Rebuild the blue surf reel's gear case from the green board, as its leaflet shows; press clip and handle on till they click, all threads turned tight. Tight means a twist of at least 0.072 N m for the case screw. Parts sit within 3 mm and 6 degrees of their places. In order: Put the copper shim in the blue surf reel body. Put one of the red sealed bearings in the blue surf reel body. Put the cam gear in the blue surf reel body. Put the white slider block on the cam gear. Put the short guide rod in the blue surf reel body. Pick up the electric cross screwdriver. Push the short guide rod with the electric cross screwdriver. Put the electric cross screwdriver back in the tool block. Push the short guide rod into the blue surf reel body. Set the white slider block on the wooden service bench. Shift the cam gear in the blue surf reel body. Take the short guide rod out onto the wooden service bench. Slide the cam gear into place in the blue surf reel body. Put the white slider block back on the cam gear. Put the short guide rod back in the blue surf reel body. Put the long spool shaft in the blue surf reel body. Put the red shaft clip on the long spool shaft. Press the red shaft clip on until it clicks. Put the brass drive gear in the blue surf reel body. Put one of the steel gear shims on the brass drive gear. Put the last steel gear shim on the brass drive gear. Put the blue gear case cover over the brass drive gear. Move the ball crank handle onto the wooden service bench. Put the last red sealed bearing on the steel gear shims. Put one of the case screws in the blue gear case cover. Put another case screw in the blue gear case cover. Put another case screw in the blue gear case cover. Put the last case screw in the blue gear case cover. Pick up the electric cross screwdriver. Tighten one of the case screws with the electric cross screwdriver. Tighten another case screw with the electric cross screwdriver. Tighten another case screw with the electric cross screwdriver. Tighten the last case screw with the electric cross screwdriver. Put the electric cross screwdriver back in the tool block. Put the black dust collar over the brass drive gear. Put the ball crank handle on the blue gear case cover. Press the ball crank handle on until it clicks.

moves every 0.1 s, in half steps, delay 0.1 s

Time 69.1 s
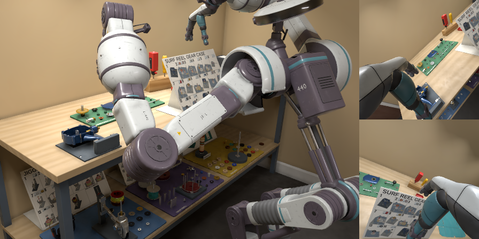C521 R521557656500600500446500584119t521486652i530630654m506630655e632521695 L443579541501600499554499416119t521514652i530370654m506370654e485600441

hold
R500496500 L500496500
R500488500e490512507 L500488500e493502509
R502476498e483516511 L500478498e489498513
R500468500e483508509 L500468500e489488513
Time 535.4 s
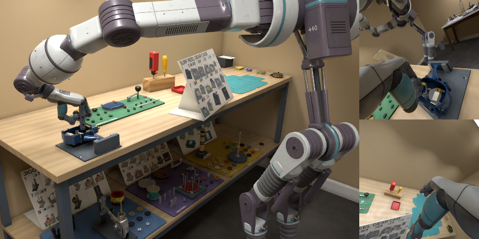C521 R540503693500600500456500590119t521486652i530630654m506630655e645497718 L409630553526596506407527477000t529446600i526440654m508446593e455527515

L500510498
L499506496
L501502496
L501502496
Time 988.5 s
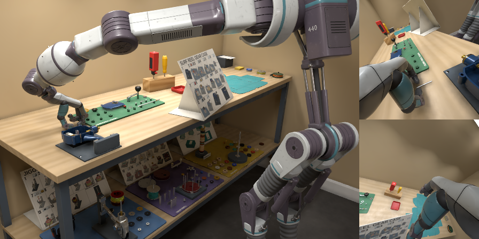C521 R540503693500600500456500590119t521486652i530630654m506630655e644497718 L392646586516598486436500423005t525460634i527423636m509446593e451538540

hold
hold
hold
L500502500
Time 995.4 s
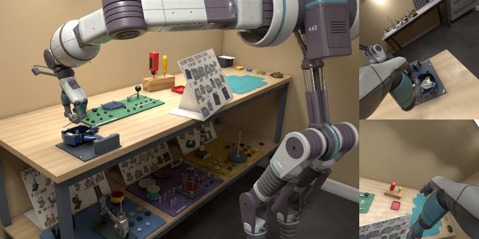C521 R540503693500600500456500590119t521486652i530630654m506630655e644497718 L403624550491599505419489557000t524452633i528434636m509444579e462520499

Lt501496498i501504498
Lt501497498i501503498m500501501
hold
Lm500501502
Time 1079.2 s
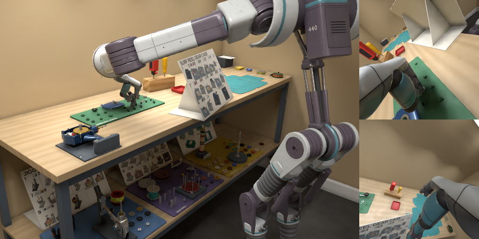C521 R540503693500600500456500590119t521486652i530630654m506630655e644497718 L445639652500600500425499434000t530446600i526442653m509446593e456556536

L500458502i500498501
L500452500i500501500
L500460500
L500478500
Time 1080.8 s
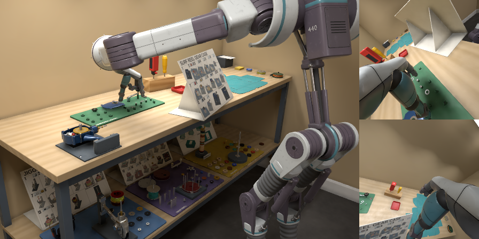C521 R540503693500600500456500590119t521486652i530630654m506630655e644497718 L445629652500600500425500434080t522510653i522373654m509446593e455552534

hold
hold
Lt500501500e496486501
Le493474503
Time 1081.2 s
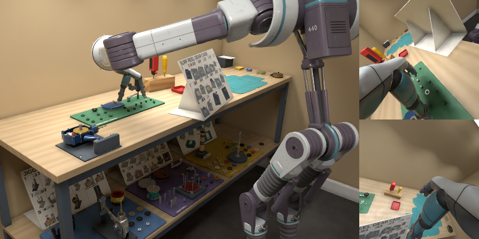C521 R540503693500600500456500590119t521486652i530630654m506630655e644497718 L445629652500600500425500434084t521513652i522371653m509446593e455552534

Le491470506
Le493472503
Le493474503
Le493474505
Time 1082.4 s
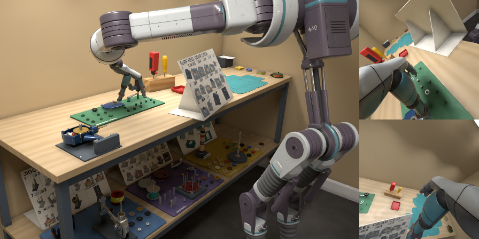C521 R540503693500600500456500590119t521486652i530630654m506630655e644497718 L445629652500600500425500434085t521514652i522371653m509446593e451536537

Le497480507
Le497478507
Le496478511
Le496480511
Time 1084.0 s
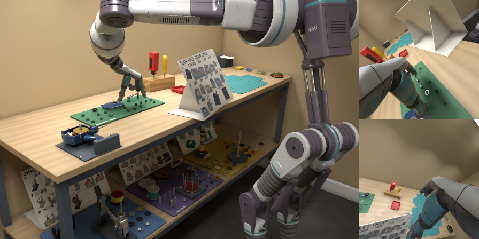C521 R540503693500600500456500590119t521486652i530630654m506630655e644497718 L445629652500600500425499434085t521514652i522371653m509446593e448516547

Le500480512
hold
hold
hold
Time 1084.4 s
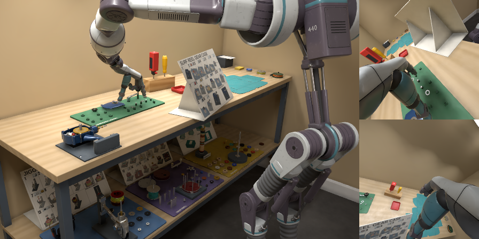C521 R540503693500600500456500590119t521486652i530630654m506630655e644497718 L445629652499600500425499434085t521514652i522371653m509446593e448513548

hold
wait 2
Le500510492
Le500522488
Le501528482
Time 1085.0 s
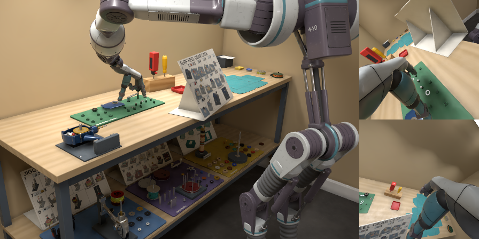C521 R540503693500600500456500590119t521486652i530630654m506630655e644497718 L445629652500600499425499434085t521514652i522371653m509446593e448514548

hold
Le501522485
L500500500e501528485
L500502498e502526481
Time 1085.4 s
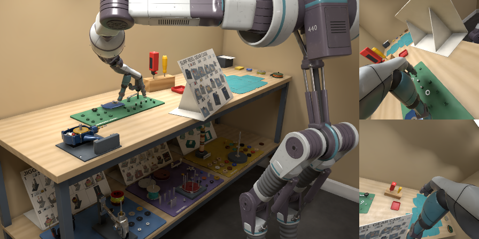C521 R540503693500600500456500590119t521486652i530630654m506630655e644497718 L445629652500600499425499434085t521514652i522371653m509446593e449519545

Le502522487
Le502520489
Le502522489
Le502522489
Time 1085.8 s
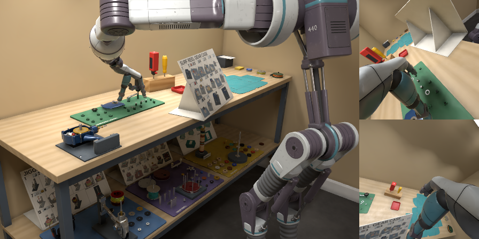C521 R540503693500600500456500590119t521486652i530630654m506630655e644497718 L445629652500600500425499434085t521514652i522371653m509446593e449524542

L500500498e502522489
Le504520487
hold
Le503520493
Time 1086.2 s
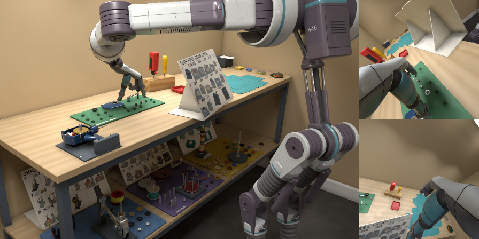C521 R540503693500600500456500590119t521486652i530630654m506630655e644497718 L445629652500600500425499434085t521514652i522371653m509446593e450529540

Le504522489
Le504524491
hold
Le503520495
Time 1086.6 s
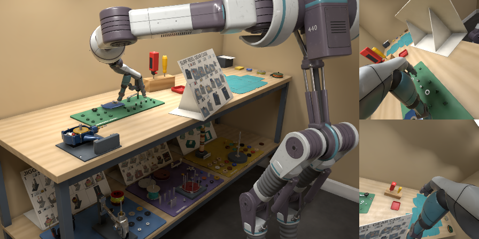C521 R540503693500600500456500590119t521486652i530630654m506630655e644497718 L445629652500600500425500434085t521514652i522371653m509446593e450533538

Le504524491
Le504524491
L498500500e505520493
Le505520495
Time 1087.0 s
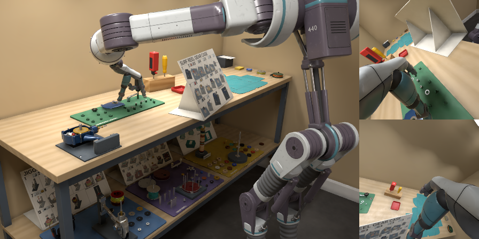C521 R540503693500600500456500590119t521486652i530630654m506630655e644497718 L445629652500600500425500434085t521514652i522371653m509446593e451537537

L500500500e505522495
Le505524495
Le505524495
Le505522495
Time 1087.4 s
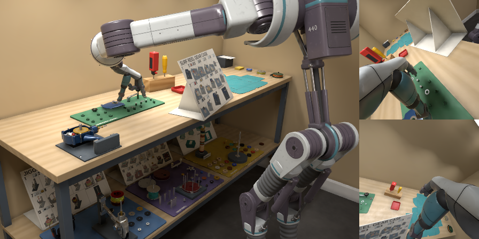C521 R540503693500600500456500590119t521486652i530630654m506630655e644497718 L445629652500600500425500434085t521514652i522371653m509446593e452542536

Le506524497
Le507526495
Le507526495
Le507528497
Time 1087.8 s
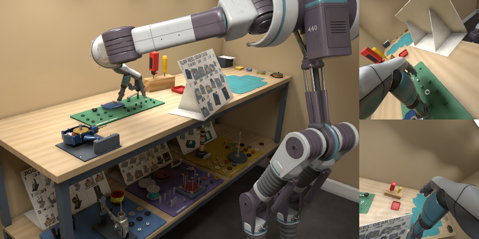C521 R540503693500600500456500590119t521486652i530630654m506630655e644497718 L445629652500600500425500434085t521514652i522371653m509446593e453547534

Le509530496
Le510530498
Le512532498
Le512534500
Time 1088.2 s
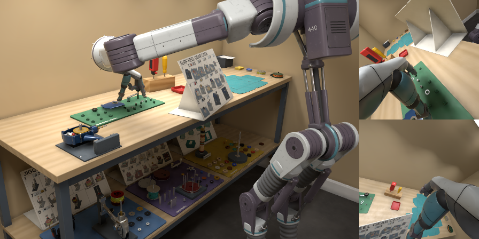C521 R540503693500600500456500590119t521486652i530630654m506630655e644497718 L445629652500600500425500434085t521514652i522371653m509446593e455553534

Le512536500
Le514538499
Le515540501
Le517540503
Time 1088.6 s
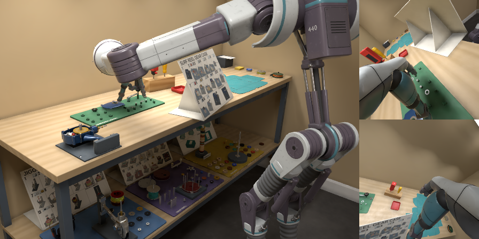C521 R540503693500600500456500590119t521486652i530630654m506630655e644497718 L445629652500600500425500434085t521514652i522371653m509446593e458561534

Le519544504
L500500500e520544506
Le522546508
Le523548512
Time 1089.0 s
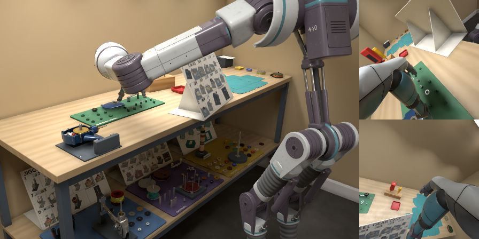C521 R540503693500600500456500590119t521486652i530630654m506630655e644497718 L445629652500600500425500434085t521514652i522371653m509446593e462570534

Le525548514
L502502500498496500500t500496501i500502501e522544510
L502500500500484500500t500493501i500505501e517524491
L504500499500474500500t500490501i500508502
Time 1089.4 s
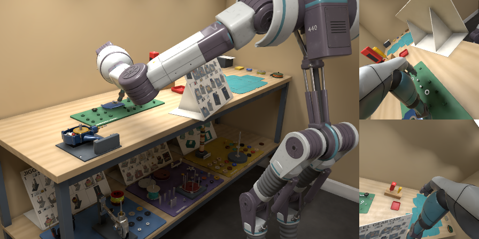C521 R540503693500600500456500590119t521486652i530630654m506630655e644497718 L445629652500600500427500432083t521512652i522372653m509446593e467581536

L504496499500468500500t500489501i500509501
L507500497500464500500t500490500i499507499
L508498498500462500500t500494500i499504498
L508498498502462500500
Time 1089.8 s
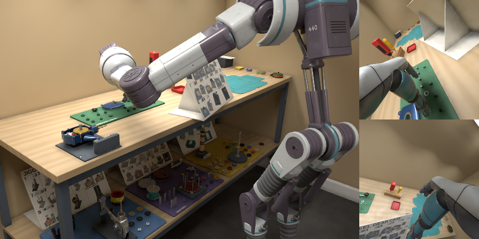C521 R540503693500600500456500590119t521486652i530630654m506630655e645497718 L446629652500600500446500416062t521498656i521387657m509446593e469581530

L510500498502462500500t500499498i500503499e521518463
L509502496502462502500t500496500i500507500e527526468
L508502498502462502500t500492500i500510496e523518469
L506498499502464502500t500491499i501511491
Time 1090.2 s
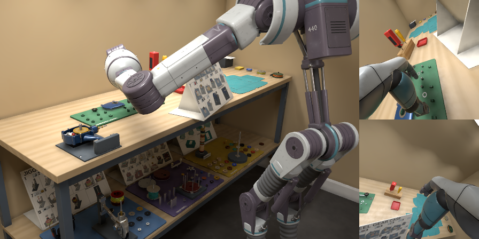C521 R540503693500600500456500590119t521486652i530630654m506630655e644497718 L448629651501600500473501404056t521495653i521392655m509446593e473584522

L509502496500464500500t500490493i502510486
L507504497500462500500t502489486i503509484
L508504498502462502500t503489482i503509489e532536486
L508504498502464502500t502494487i502509495e558576505
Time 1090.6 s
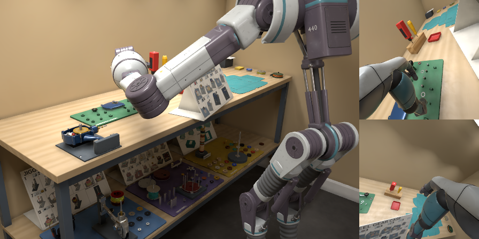C521 R540503693500600500456500590119t521486652i530630654m506630655e644497718 L450629651501600501501501400034t523481644i524407638m509446593e476585517

L506504497500470500500t500494492i501510499e586610532
L504504497498474500500t500493497i501505500e598616553
L504506497498476502500t500490499i501505500e598606563
L504506499498474502500t500492500e604600576
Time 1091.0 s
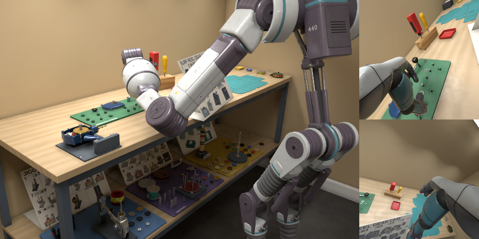C521 R540503693500600500456500590119t521486652i530630654m506630655e644497718 L450629650501600502523502403021t524473633i526417635m509446593e492606522

L504506499498470502500t500497500e609594589
L504508499498468500500t500499500e613582599
L502512498498466500500t500499500e614568604
L498510500496464503500e611552609
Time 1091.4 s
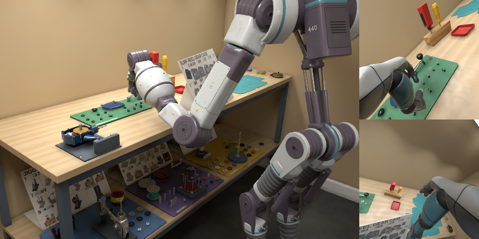C521 R540503693500600500456500590119t521486652i530630654m506630655e644497718 L450631650501600504548503412014t524467633i526419635m509446593e522629545

L496512499496466503500t500499499i500503499m500500499e594536598
L496510499498478500500t500499500i499500500m499500500e559520562
L496506499498490500500t500499500i500501500e523508526
Lt500498500i500499500
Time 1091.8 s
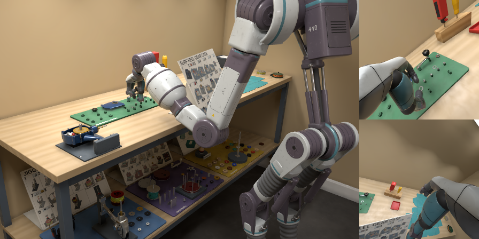C521 R540503693500600500456500590119t521486652i530630654m506630655e644497718 L449633649500600503562503422012t524466633i526420635m508446593e535634558

hold
Lt500499500i500499500
hold
hold
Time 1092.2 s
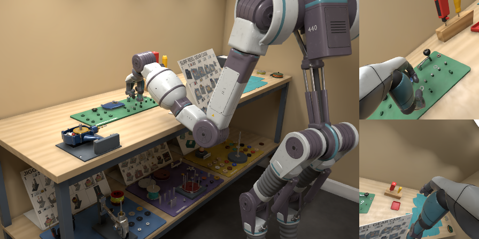C521 R540503693500600500456500590119t521486652i530630654m506630655e644497718 L449633649500600503563502422011t524464633i526420635m508446593e535634559

hold
L498486500500516500500
L494474501502532500500
L490472500502538500500
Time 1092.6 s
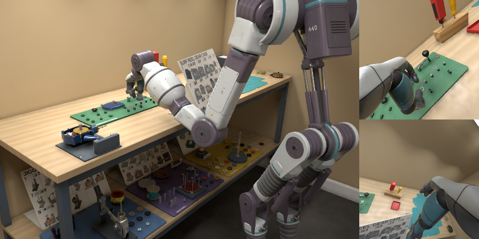C521 R540503693500600500456500590119t521486652i530630654m506630655e644497718 L449631649499600503556503417011t524464633i526419635m508446593e534633559

L492476500500538500500
L494474501500536500500
L494474501502538498500
L494476501502538498500
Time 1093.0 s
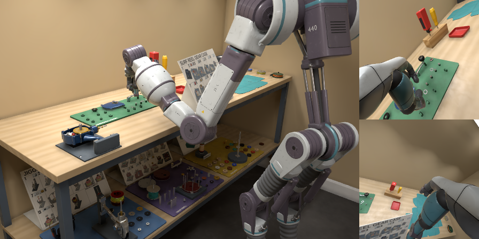C521 R540503693500600500456500590119t521486652i530630654m506630655e644497718 L447625649499600503532503405011t524464633i526419635m508446593e523630555

L494478499500538500500
L494482499500538500500
L494482501502536498500
L494482501502536498500
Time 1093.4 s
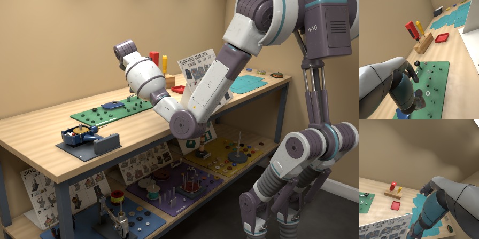C521 R540503693500600500456500590119t521486652i530630654m506630655e644497718 L446621649500600503504503400011t524464633i526419635m508446593e512625554

L496484501500538498500
L496484501500538500500
L494486501500536500500e449466487
L496488501500536498500e440456473
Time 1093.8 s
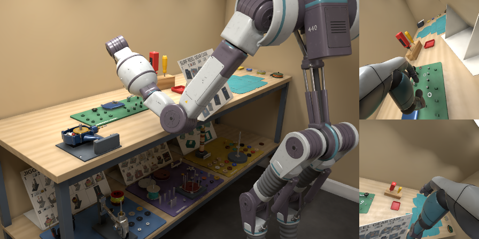C521 R540503693500600500456500590119t521486652i530630654m506630655e644497718 L446618650500600503476503403011t524464633i526419635m508446593e503619554

L496488499500536498500e437452469
L496490499502536500500e440450473
L496494501502536500500e443450476
L498494500500536498500e446446482
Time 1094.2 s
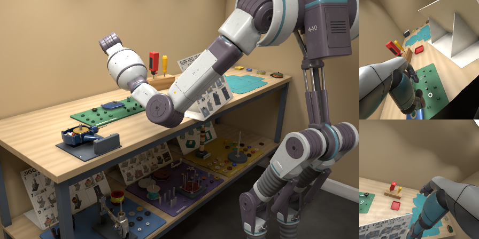C521 R540503693500600500456500590119t521486652i530630654m506630655e644497718 L445615650501600503448502415011t524464633i526419635m508446593e487607547

L500496500500538498500e449446487
L498494500502538500500e451446491
L498498500502534500500e458452494
L498498500500520498500
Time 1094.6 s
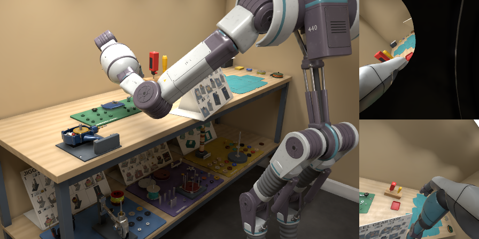C521 R540503693500600500456500590119t521486652i530630654m506630655e644497718 L445615650501600502428502430011t524464633i526419635m508446593e479598545

L500500500
hold
hold
Le497494494
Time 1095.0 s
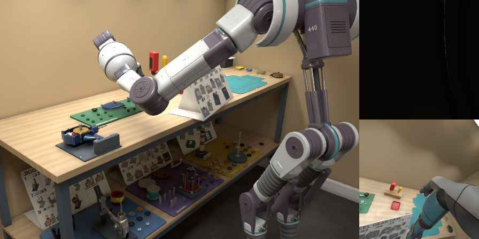C521 R540503693500600500456500590119t521486652i530630654m506630655e644497718 L445615650502600502425503434011t524464633i526419635m508446593e476594545

Le484476479
Le471458467
Le467448464
L500498500502500500500e467444466
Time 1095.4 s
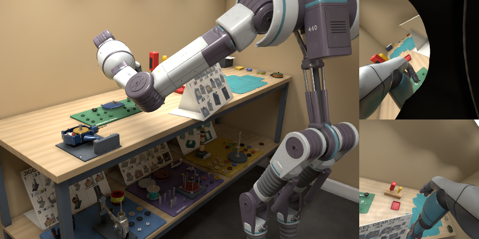C521 R540503693500600500456500590119t521486652i530630654m506630655e644497718 L445615650502600501425502434011t524464633i526419635m508446593e472589541

Le469442467
L500500500e470442471
Le471442475
L498500500e473442479
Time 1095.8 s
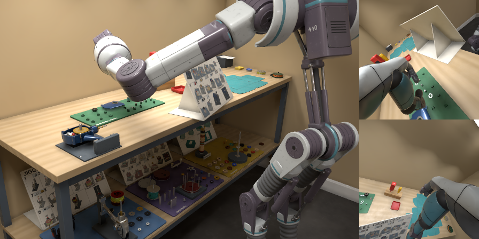C521 R540503693500600500456500590119t521486652i530630654m506630655e644497718 L445615650502600501425502434011t524464633i526419635m508446593e465577535

Le476442482
Le479444484
Le479448488
Le482450489
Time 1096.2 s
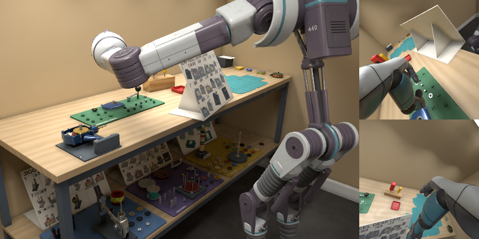C521 R540503693500600500456500590119t521486652i530630654m506630655e644497718 L445615650502600501425502434011t524464633i526419635m508446593e460565531

Le484450493
L500498500e487454494
Le487458496
Le489462498
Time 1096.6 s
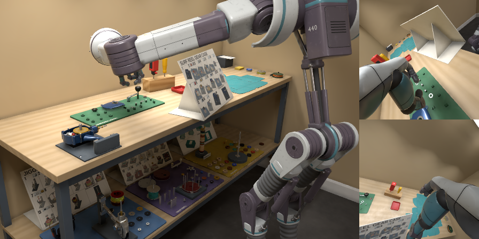C521 R540503693500600500456500590119t521486652i530630654m506630655e644497718 L445615650502600502425503434011t524464633i526419635m508446593e456554530

Le489462498
Le490464502
Le492470502
Le493470503
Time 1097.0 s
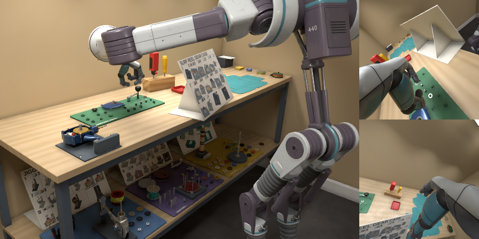C521 R540503693500600500456500590119t521486652i530630654m506630655e644497718 L445615650502600502425503434011t524464633i526419635m508446593e454546530

Le494472501
Le494474501
Le494474503
Le496476501
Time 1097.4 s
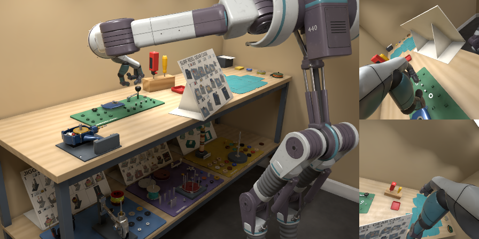C521 R540503693500600500456500590119t521486652i530630654m506630655e644497718 L445615650502600502425503434011t524464633i526419635m508446593e453540530

L498498500e496476503
Le496478503
Le496480503
Le496480503
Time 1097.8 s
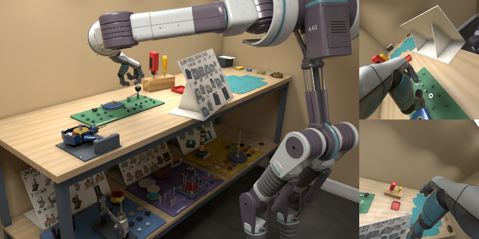C521 R540503693500600500456500590119t521486652i530630654m506630655e644497718 L445615650502600502425503434011t524464633i526419635m508446593e452535531

Le497480505
Le497480505
hold
Le497482505
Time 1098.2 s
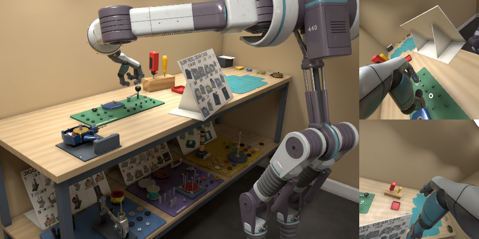C521 R540503693500600500456500590119t521486652i530630654m506630655e644497718 L445615650502600502425503434011t524464633i526419635m508446593e451531532

Le497476505
Le497478507
Le499482504
Le499482504
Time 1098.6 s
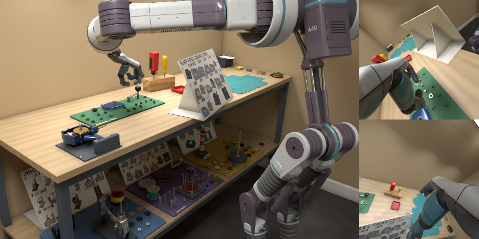C521 R540503693500600500456500590119t521486652i530630654m506630655e644497718 L445615650502600502425503434011t524464633i526419635m508446593e450527533

Le497480507
L500500502
L500500502e499486504
hold
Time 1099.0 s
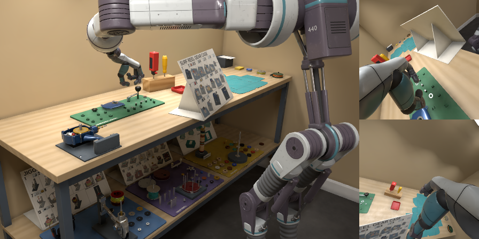C521 R540503693500600500456500590119t521486652i530630654m506630655e644498718 L445615650502600502425503434011t524464633i526419635m508446593e450523534

hold
hold
hold
L500500500500512500500
